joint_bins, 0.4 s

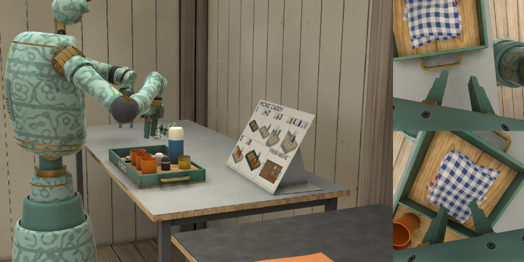R joints 44 53 -44 124 120 -130 -28, 366 -238 128, -9 11 -99, 74 67 1, 39. L joints 78 14 -88 115 104 -96 19, 315 -52 136, -9 -24 -97, -94 34 0, 36. Torso joints 340. Base. Camera -256 -2318 556, 36 91 -19, 93 -37 0

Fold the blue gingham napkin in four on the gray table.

133 105 124 108 132 103 89 90 130 135 131 122 144 119 86 84 128 128 128 128
